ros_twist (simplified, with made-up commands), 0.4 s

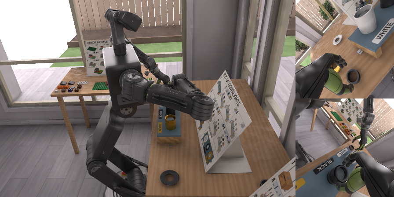R 267 -13 959, 0 0 -100, -8 100 0, 56, tips 15 11 125, 24 82 125, 6 83 125, -10 41 61, -22 40 56. L 308 297 868, 0 2 -100, -84 55 1, 58, tips 16 -10 125, 24 -83 125, 6 -84 125, -10 -41 66, -21 -39 59. Base. Camera -52 -1200 1752, 13 84 -52, 98 -21 -8

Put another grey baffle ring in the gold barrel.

right_twist: {linear: {x: 0.000, y: 0.000, z: 0.000}, angular: {x: 0.00, y: 0.00, z: 0.00}}
right_gripper: {position: 0.056}
right_thumb: {thumb_x: 0.000, thumb_y: 0.000, thumb_z: 0.000}
right_index: {index_x: 0.000, index_y: 0.000, index_z: 0.000}
right_middle: {middle_x: 0.000, middle_y: 0.000, middle_z: 0.000}
right_ring: {ring_x: 0.000, ring_y: 0.000, ring_z: 0.006}
right_little: {little_x: -0.001, little_y: -0.001, little_z: 0.003}
left_twist: {linear: {x: -0.010, y: -0.003, z: -0.041}, angular: {x: 0.00, y: 0.00, z: 0.00}}
left_gripper: {position: 0.056}
left_thumb: {thumb_x: -0.001, thumb_y: -0.005, thumb_z: 0.000}
left_index: {index_x: 0.000, index_y: 0.007, index_z: 0.000}
left_middle: {middle_x: 0.000, middle_y: 0.007, middle_z: 0.000}
left_ring: {ring_x: 0.000, ring_y: 0.000, ring_z: 0.000}
left_little: {little_x: 0.000, little_y: 0.000, little_z: 0.000}
cmd_vel: {linear: {x: 0.000, y: 0.000}, angular: {z: 0.000}}
